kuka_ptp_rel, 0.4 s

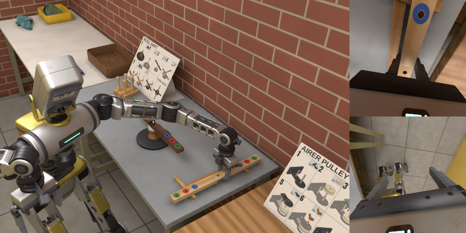R joints -9 122 34 115 -51 95 -140, 322 -297 285, 0 0 -100, 0 -100 0, 110. L joints 75 46 -71 52 77 -90 73, 551 423 25, 0 0 -100, 93 -37 0, 35. Torso joints 356. Base. Camera 1026 -633 1093, -48 68 -56, 81 58 1

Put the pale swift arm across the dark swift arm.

R: PTP_REL {A1 0.13, A2 -0.13, A3 -0.04, A4 0.08, A5 -0.03, A6 0.06, A7 0.02}
L: PTP_REL {A1 1.21, A2 0.64, A3 0.44, A4 1.22, A5 0.00, A6 -1.78, A7 0.50}
L: GRIP(25.4)
